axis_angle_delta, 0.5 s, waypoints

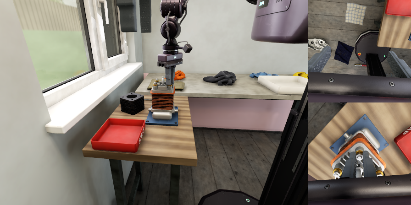R 397 -165 190, 0 0 -100, 59 81 0, 12. L 434 228 399, 0 0 -100, 0 -100 0, 110. Base. Camera 369 512 383, 14 -91 -40, -99 -14 -2

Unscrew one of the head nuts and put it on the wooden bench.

right position: 0.2 -0.2 0.0; rotation: -0.11 -0.07 0.99 3.1; gripper: 2.7
left position: 0.1 -0.1 0.0
base: 0.0 0.0 0.0
